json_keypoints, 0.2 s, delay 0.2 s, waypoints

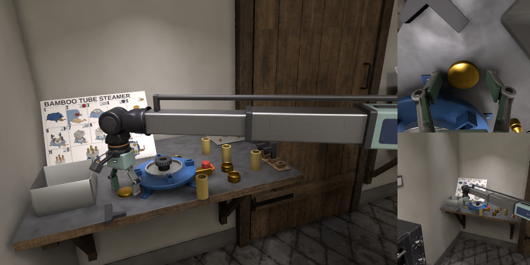R 903 -457 20, 0 0 -100, 71 -70 1, 73. Base. Camera 891 293 430, -29 -90 -31, -95 32 -5
{"arm": {"points": [902.6, -456.3, 140.3, 869.8, -424.2, 20.0, 936.1, -489.5, 20.5]}, "base": [0.0, 0.0, 0.000]}

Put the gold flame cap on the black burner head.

{"arm": {"points": [902.7, -456.4, 140.9, 881.0, -435.8, 20.8, 924.7, -477.9, 21.1]}, "base": [-0.2, 0.0, 0.000]}
